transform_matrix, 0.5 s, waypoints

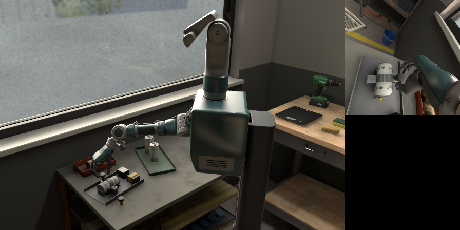R 569 -334 901, -1 -2 -100, 84 54 -2, 34, tips 15 22 124, 24 72 126, 7 71 126, -10 40 66, -21 39 60. Base. Camera 31 973 1800, 14 -91 -39, -99 -16 1
matrix: -0.540 0.842 -0.011 0.569 0.842 0.539 -0.024 -0.334 -0.014 -0.023 -1.000 0.901; gripper: 0.034; thumb: 0.015 0.022 0.124; index: 0.024 0.072 0.126; middle: 0.007 0.071 0.126; ring: -0.010 0.040 0.066; little: -0.021 0.039 0.060
base: 0.000 0.000 0.000

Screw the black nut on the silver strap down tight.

matrix: -0.977 0.213 -0.006 0.572 0.213 0.977 -0.015 -0.336 0.003 -0.015 -1.000 0.897; gripper: 0.035; little: -0.022 0.039 0.059
